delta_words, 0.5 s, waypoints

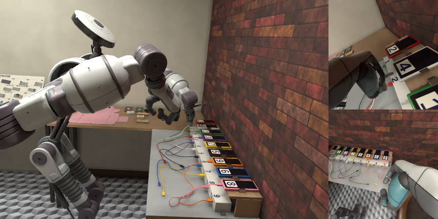R -7 289 876, -36 80 48, 90 43 -4, 9, tips 24 37 133, 26 79 135, 8 54 93. L 225 602 1678, 10 99 -4, 5 -5 -100, 0, tips 24 -48 133, 28 -66 137, 9 -56 79. Base. Camera 707, 2 28 96, 100 -6 0

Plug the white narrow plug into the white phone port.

R right 0t500499500i500500500m500500500 L right 6 down 1 away 1 tipaway 2 tipright 1t504477486i505523483m500500500 B500500500
